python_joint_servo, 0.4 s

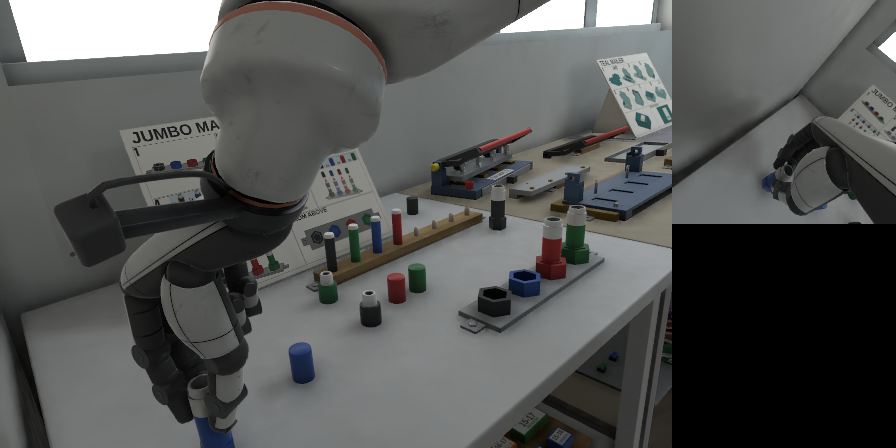R joints -64 14 99 -47 50 46, 399 540 916, 0 -1 -100, 91 42 0, 15, tips 22 49 176, 34 86 177, 8 85 177, -14 57 91, -30 56 82. Torso joints 376. Base. Camera 60 553 1167, 87 -37 -32, -42 -90 -10
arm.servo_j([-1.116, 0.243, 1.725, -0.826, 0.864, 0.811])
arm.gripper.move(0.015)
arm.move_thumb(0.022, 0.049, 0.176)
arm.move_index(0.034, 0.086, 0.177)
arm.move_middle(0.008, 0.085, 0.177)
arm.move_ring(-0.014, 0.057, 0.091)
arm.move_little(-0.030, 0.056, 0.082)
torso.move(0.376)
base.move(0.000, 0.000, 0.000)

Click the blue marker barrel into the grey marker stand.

arm.gripper.move(0.000)
arm.move_thumb(0.026, 0.082, 0.162)
arm.move_index(0.031, 0.069, 0.172)
arm.move_middle(0.008, 0.070, 0.170)
arm.move_ring(-0.014, 0.058, 0.084)
arm.move_little(-0.030, 0.058, 0.077)
